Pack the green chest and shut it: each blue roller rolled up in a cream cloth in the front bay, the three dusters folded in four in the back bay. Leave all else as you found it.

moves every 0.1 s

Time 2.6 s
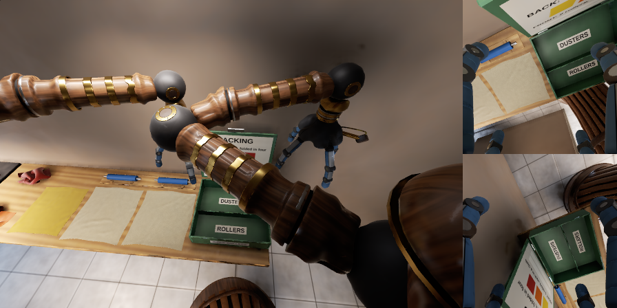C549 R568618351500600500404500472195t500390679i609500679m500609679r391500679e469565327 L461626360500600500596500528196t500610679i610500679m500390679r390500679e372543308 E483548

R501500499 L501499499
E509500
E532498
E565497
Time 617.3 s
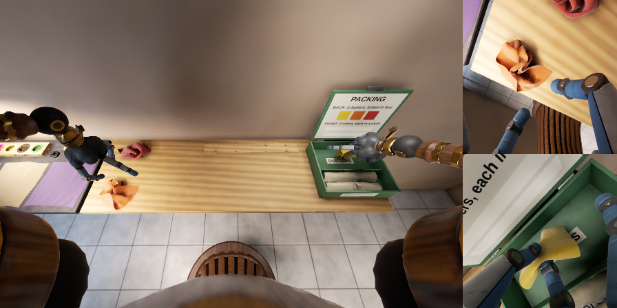C557 R656681380500582557499557418000t500490683i615500677m500509683r385500677e672558260 L368663343501600500526499596054t500536679i646500657m500463678r354500658e332540260 E500556

hold
hold
hold
hold
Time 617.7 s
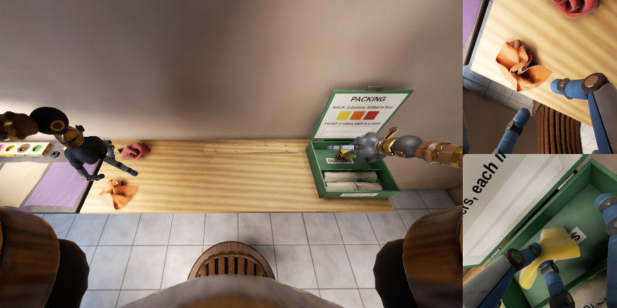C557 R656681380500582557499557418000t500490683i615500677m500509683r385500677e672558260 L368663343501600500526499596054t500536679i646500657m500463678r354500658e332540260 E500556

hold
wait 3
R500499505
R500499512
R499500517
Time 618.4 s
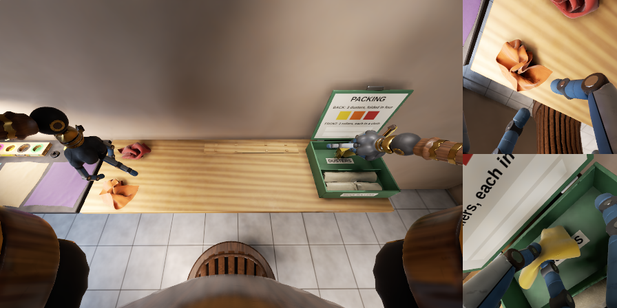C557 R656681384500582557499557418000t500490683i615500677m500509683r385500677e671558263 L368663343501600501526499596054t500536679i646500657m500463678r354500658e331540260 E500556

R499500518
R500499518e494497524
R500499516
R500499512
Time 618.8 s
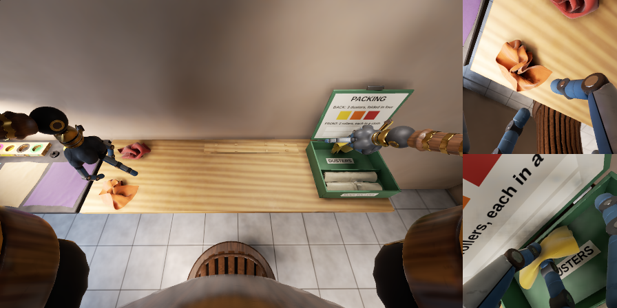C557 R656681392500582557499557418000t500490683i615500677m500509683r385500677e669556271 L368663343501600500526499596054t500536679i646500657m500463678r354500658e332540259 E500556

R500500507
R500501502
R500502499499500499500e499504504
R500503497e500507501
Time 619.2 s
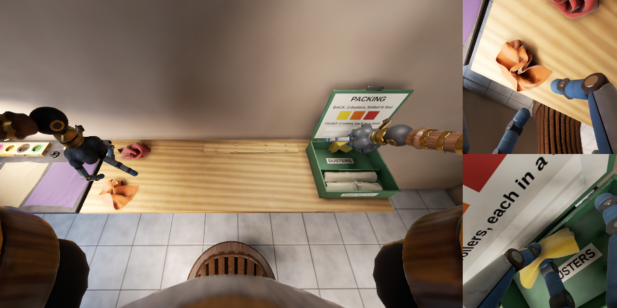C557 R656683393501583557500557417000t500490683i615500677m500509683r385500677e668557274 L368663343501600500526499596054t500536679i646500657m500463678r354500658e332540260 E500556

R499505496499500500500e500508501
R500505495498500500500e500505500
R500504495498500500500e499501503
R500504493496500500500e498497506
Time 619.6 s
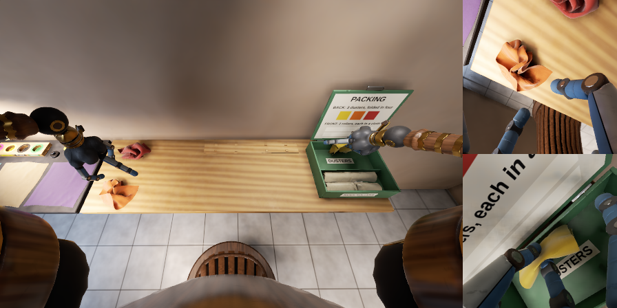C557 R656685391501584554500554416000t500490683i615500677m500509683r385500677e669559273 L368663343501600500526499596054t500536679i646500657m500463678r354500658e331540260 E500556

R500503491494500500500e497494509
R500501489493500500500e498496506
R499502487493500500500e500502500
R499503485493500500500e501504497
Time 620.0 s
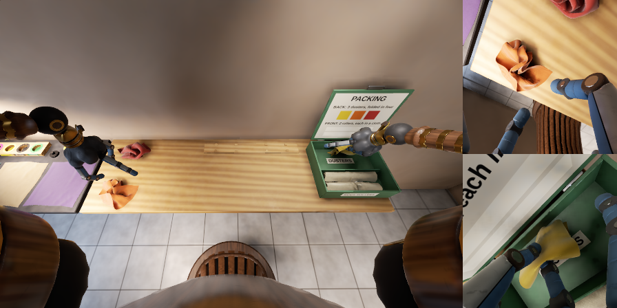C557 R656686386501589545500545411000t500490683i615500677m500509683r385500677e668558274 L368663343501600500526499596054t500536679i646500657m500463678r354500658e332540259 E500556

R500503486493500500500e500502500
R500504487492500500500e499502503
R500505488491500500500e498506507
R499506488491500500500e499509505
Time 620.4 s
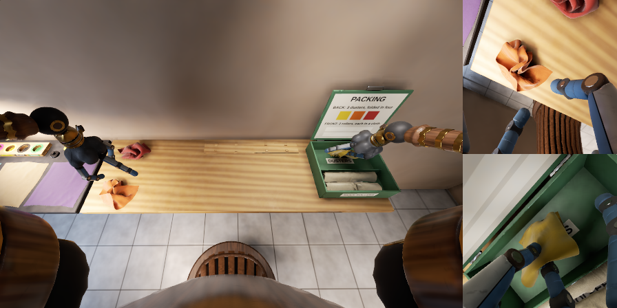C557 R656689380501594534500534406000t500490683i615500677m500509683r385500677e668559274 L368663343501600500526499596054t500536679i646500657m500463678r354500658e332540260 E500556

R499507488491500500500e498508507
R500507490491500500500
R500507492491500500500
R500506493492500500500
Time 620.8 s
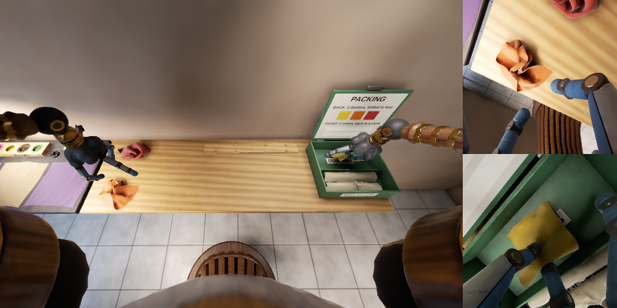C557 R656693376500598521500521402000t500490683i615500677m500509683r385500677e667561277 L368663343501600500526499596054t500536679i646500657m500463678r354500658e331540260 E500556

R500506494493500500500
R500506495493500500500
R500506496494500500500
R499505497494500500500
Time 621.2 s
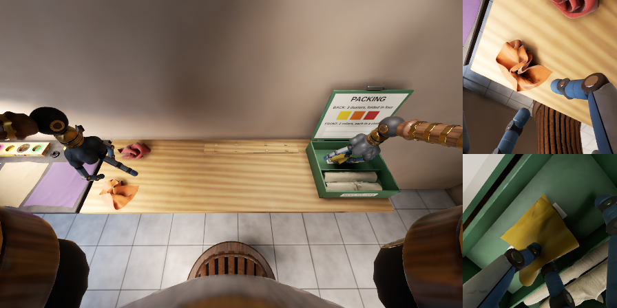C557 R656696374500599512500512401000t500490683i615500677m500509683r385500677e666563282 L368663343501600500526499596054t500536679i646500657m500463678r354500658e332540259 E500556

R500503498494500499500
hold
R500500499499500500500
hold
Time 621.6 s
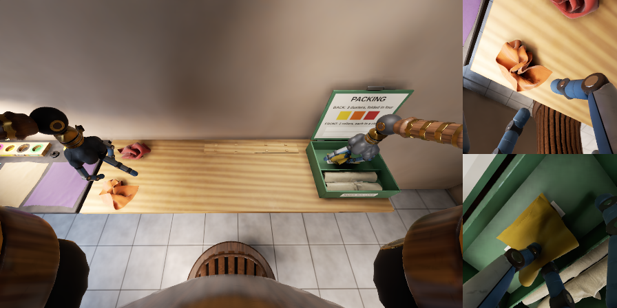C557 R656697373500600507500507400000t500490683i615500677m500509683r385500677e664564285 L368663343501600500526499596054t500536679i646500657m500463678r354500658e332540259 E500556

hold
hold
R500501501499500500500
R500503502498500500500
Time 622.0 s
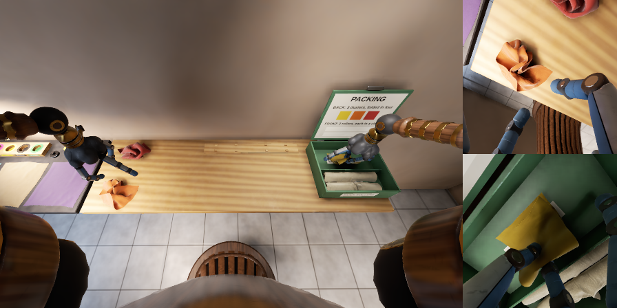C557 R656697374500600506500506400000t500490683i615500677m500509683r385500677e664564285 L368663343501600501526499596054t500536679i646500657m500463678r354500658e332540260 E500556

R499505502498500500500
R500506503498500500500
R500507503498500500500
R500507503498500499500
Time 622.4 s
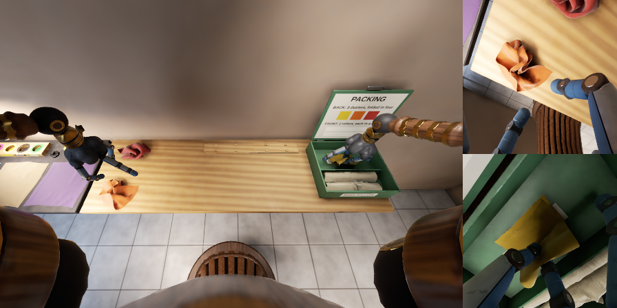C557 R656700375500600503500503400000t500490683i615500677m500509683r385500677e663567289 L368663343501600500526499596054t500536679i646500657m500463678r354500658e332540259 E500556

R499506502498500499500
R499504501498500500500
R500501500
hold
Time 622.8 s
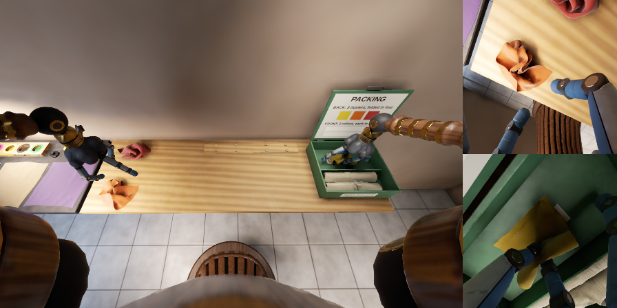C557 R656702376500600500500500400000t500490683i615500677m500509683r385500677e661570291 L368663343501600500526499596054t500536679i646500657m500463678r354500658e332540259 E500556

hold
hold
hold
R500500497497500500500
R500500496494500500500
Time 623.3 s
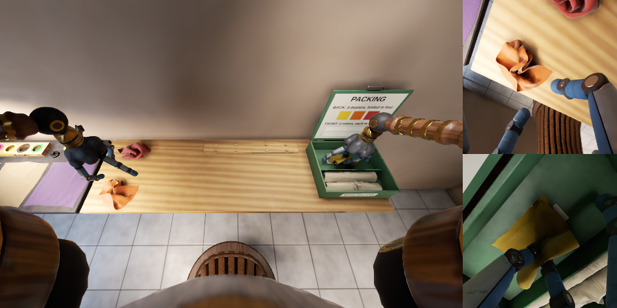C557 R656702375500600497500497400000t500490683i615500677m500509683r385500677e661570292 L368663343501600500526499596054t500536679i646500657m500463678r354500658e332540259 E500556

R500500495493500500500
R500501494493500500500
R500501492493500500500
R499500492493500500500
